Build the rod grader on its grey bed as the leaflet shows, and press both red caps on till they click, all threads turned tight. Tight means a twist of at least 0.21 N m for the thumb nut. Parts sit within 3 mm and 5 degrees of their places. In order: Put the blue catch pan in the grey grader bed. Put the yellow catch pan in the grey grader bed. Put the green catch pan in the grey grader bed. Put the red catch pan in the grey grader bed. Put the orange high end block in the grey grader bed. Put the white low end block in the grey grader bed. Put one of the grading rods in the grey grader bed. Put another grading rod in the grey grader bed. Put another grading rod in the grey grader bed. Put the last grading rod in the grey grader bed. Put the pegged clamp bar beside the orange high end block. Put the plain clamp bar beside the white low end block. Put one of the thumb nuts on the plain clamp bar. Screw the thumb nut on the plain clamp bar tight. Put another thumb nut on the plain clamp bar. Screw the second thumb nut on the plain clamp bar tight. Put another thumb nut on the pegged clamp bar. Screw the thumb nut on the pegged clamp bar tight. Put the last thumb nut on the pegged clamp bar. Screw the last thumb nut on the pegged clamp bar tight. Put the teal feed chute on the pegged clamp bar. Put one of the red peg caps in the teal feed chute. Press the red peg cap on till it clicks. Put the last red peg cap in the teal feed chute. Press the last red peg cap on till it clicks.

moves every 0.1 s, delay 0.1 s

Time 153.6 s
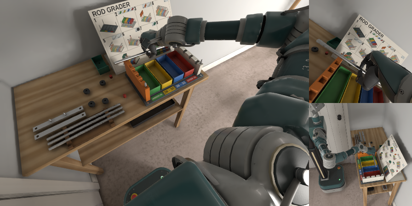C559 R493608389480597515445476580001t518535606i518557608m506545563r490543557l478542551e588548324 E468559

R524508528
R517508520
R509508510
R503508503
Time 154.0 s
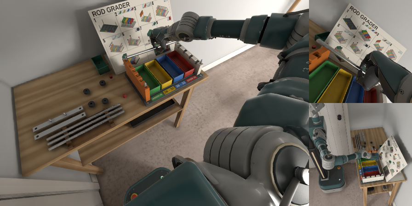C559 R501611398479597515445476580001t518535606i518557608m506545563r490543557l478542551e589548323 E468559

hold
R500501499
hold
hold
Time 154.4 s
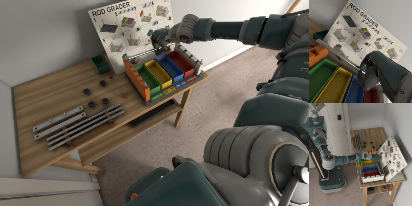C559 R502613399479597515445476580001t518535606i518557608m506545563r490543557l478542551e589549324 E468559

hold
hold
hold
hold
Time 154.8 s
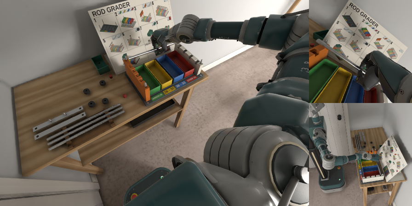C559 R502613399479597515445476580001t518535606i518557608m506545563r490543557l478542551e589549324 E468559

hold
hold
R499498498
hold
hold
R499499498
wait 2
R500501498500499500500
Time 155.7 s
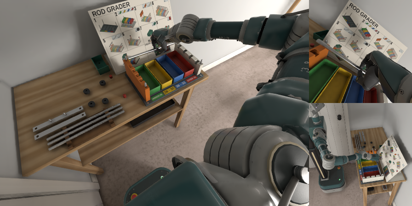C559 R501613399479597515445476580001t518535606i518557608m506545563r490543557l478542551e589549324 E468559

R500503498501498499500
R501506498501498498500
R501509498501497498500
R501512498501498498500
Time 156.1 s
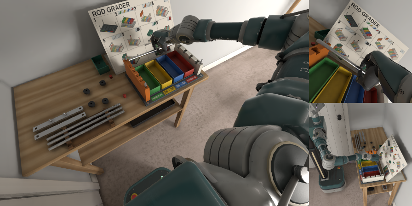C559 R502615399480597515442476578001t518535606i518557608m506545563r490543557l478542551e588549324 E468559

R500513498502499499500
R499511498502500499500
R499507498
R497503497
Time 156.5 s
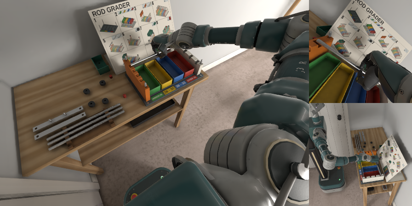C559 R502620399482597517441476577001t518535606i518557608m506545563r490543557l478542551e587550325 E468559

R496501495
R496499496
hold
hold
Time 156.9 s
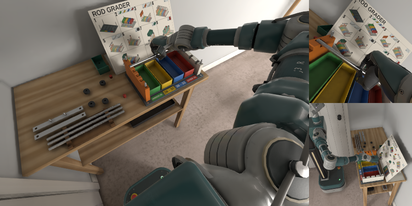C559 R501621398482597517441476577001t518535606i518557608m506545563r490543557l478542551e587551325 E468559

hold
hold
R500501498
R500503498499500501500
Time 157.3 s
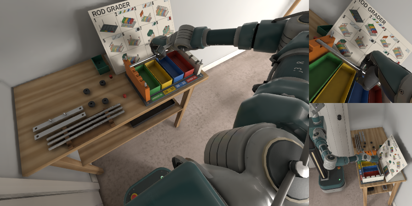C559 R501621398482597517441476577001t518535606i518557608m506545563r490543557l478542551e587551325 E468559

R500504499
R500504499499500501500
R500503498499500502500
R500502498
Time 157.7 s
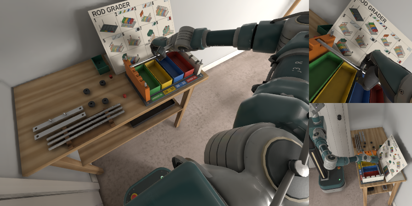C559 R501623398481597515441476577001t518535606i518557608m506545563r490543557l478542551e587551326 E468559

hold
R499500499500500500500
hold
hold
